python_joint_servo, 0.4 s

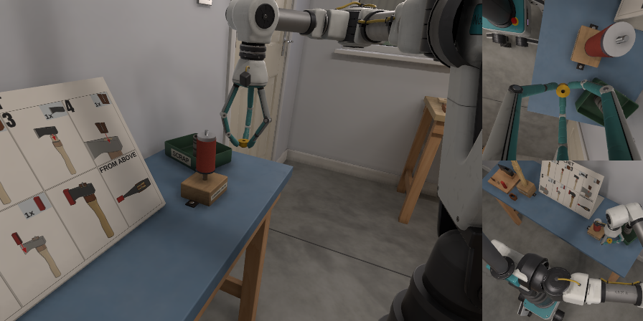R joints 88 74 -82 120 -93 91 -111, 420 -288 114, 0 1 -100, 92 -39 0, 24, tips 0 -18 198, 17 9 199, -17 10 199. Torso joints 254. Camera 246 391 392, 23 -87 -43, -95 -29 8
arm.servo_j([1.542, 1.291, -1.430, 2.093, -1.616, 1.581, -1.944])
arm.gripper.move(0.024)
arm.move_thumb(0.000, -0.018, 0.198)
arm.move_index(0.017, 0.009, 0.199)
arm.move_middle(-0.017, 0.010, 0.199)
torso.move(0.254)

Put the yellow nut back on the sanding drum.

arm.servo_j([1.659, 1.058, -1.360, 1.982, -1.516, 1.744, -2.147])
arm.gripper.move(0.010)
arm.move_thumb(0.000, -0.009, 0.196)
arm.move_index(0.004, 0.002, 0.195)
arm.move_middle(-0.005, 0.003, 0.194)
